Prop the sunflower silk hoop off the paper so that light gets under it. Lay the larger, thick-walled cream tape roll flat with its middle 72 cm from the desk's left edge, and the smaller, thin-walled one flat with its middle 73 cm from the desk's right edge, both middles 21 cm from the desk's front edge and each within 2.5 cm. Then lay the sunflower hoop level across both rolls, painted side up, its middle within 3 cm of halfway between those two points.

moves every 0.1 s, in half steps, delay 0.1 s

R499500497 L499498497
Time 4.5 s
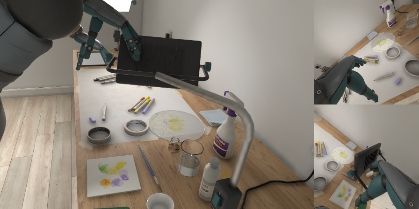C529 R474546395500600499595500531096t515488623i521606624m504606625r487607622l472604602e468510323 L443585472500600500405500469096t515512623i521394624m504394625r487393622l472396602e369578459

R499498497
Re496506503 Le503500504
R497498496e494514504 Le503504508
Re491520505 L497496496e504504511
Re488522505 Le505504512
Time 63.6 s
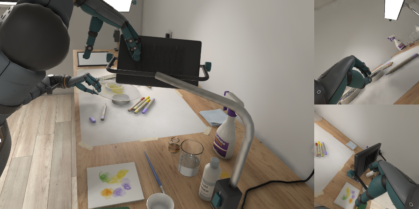C529 R474546396500600499595500531096t515488623i521606624m504606625r487607622l472604602e462521325 L438627504582557497443582502004t516464625i523445626m506446625r490457556l478458550e370615446

L500514496500500527500t500500499i500497500m500497500
L501512498502500523500i500498499m500498499
L501508498500500518500
L499506497500500513500t499496498
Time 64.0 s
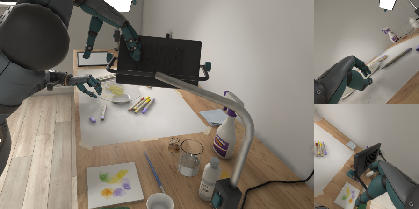C529 R474546395500600499595500531096t515488623i521606624m504606625r487607622l472604602e462521325 L437631504570571498429570503011t516468625i523442625m507441625r490457556l478458550e366612447

Lm500502499
Lt499494499i501500500m500501500r500503510l501503509
Lt500488497i500503499m499504499r500503508l501503507
Lt501481494i499507497m499508497r500501504l501501504
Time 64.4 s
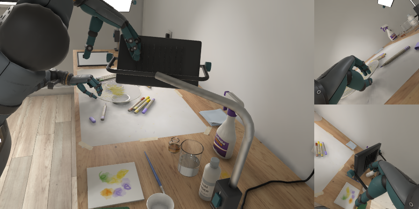C529 R474546395500600499595500531096t515488623i521606624m504606625r487607622l472604602e462521325 L437631504567574498426567502012t516468624i523441625m507440625r490459561l479460555e365611448

Lt501483495i499507498m499508497r500500498l500499499
Lt500495499i500502500m500503499l500500498
Lt500502501i500499501m501500500r500500499
Lt500503500i500497500m501499500
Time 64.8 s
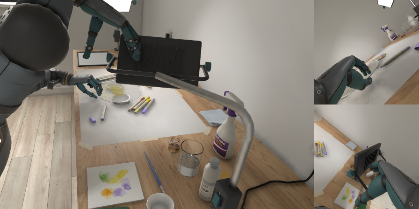C529 R474546395500600499595500531096t515488623i521606624m504606625r487607622l472604602e462521325 L437631504568574498426568502011t516466625i523442625m506440625r490460561l479461556e365611448

Lt500503500i500497500m500497500
Lt500503500i500496500m500497500
Lt500503500i500497500m500497500
hold
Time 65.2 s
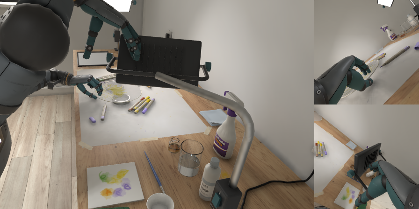C529 R474546396500600499595500531096t515488623i521606624m504606625r487607622l472604602e462521325 L437632504567574498426567502018t516470625i523438625m507437625r490460561l478461555e365611448

hold
Lt499501500i500498500m500499500r500500502l500500502
L498498495
L488498488r500500502
L475498479i501499500r500500502l501500502
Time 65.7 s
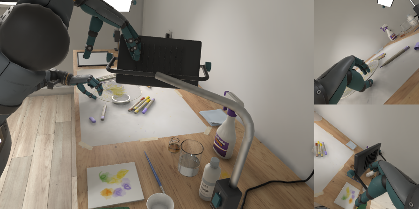C529 R474546396500600499595500531096t515488623i521606624m504606625r487607622l472604602e462521325 L437631503567574498426567503022t516472625i523436625m507435625r490460563l478461557e365611448

L469496476r500500502
L470494474r500500502
L472486475501500503500l500500501
L475472479500500504500r500500501
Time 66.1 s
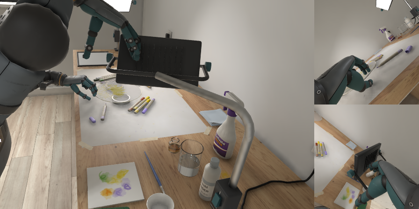C529 R474546395500600499595500531096t515488623i521606624m504606625r487607622l472604602e462521325 L430631498567574498426567502022t515472625i524435625m507435625r490460565l479461559e360613443

L480450481499502506500e469476496
L482436482500502509500
L483432485500500509500
L485436486500500509500
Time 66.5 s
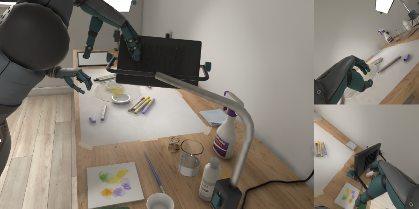C529 R474546396500600499595500531096t515488623i521606624m504606625r487607622l472604602e462521325 L426621495563578498422563503022t515472625i524435625m507435625r490460566l479461559e352609441

L488450488499500506500
L491466491500500504500
L494482495
hold
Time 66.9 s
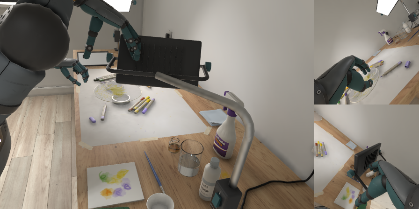C529 R474546395500600499595500531096t515488623i521606624m504606625r487607622l472604602e463521325 L423610493559581498419559503022t515472625i524435625m507435625r490460566l479461559e349604442

hold
hold
hold
hold
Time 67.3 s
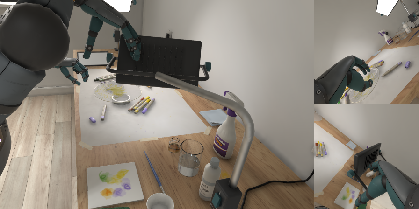C529 R474546396500600499595500531096t515488623i521606624m504606625r487607622l472604602e463521325 L423610493559581498419559503022t515472625i524435625m507435625r490460566l479461559e349604442

hold
hold
hold
hold
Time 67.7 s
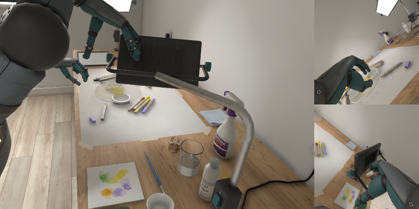C529 R474546396500600499595500531096t515488623i521606624m504606625r487607622l472604602e462521325 L423610493559581498419559503022t515472625i524435625m507435625r490460566l479461559e349604442

done
